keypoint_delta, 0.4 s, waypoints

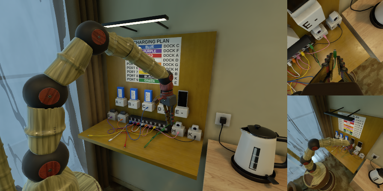R 166 375 783, 17 98 9, 46 0 -89, 11. Base. Camera 552, 0 26 97, 100 0 0

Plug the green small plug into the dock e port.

R545478509485499499489499532 B500499500
